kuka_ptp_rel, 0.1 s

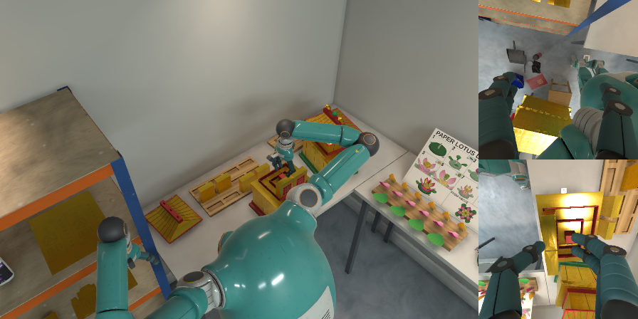R joints 137 122 -107 136 107 -95 46, 280 -385 1041, 3 -1 -100, 99 -10 3, 40, tips 0 -29 145, 12 28 146, -12 28 146. L joints 75 136 -20 127 -35 104 -56, 199 349 1200, 0 0 -100, 0 -100 0, 126, tips 0 75 145, 12 -74 147, -12 -74 147. Torso joints 457. Base. Camera -486 481 2268, 54 -45 -71, -68 -73 -5

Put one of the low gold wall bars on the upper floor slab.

R: PTP_REL {A1 -1.89, A2 -2.36, A3 -1.33, A4 -3.85, A5 -0.81, A6 2.84, A7 -1.99}
R: GRIP(40.6)
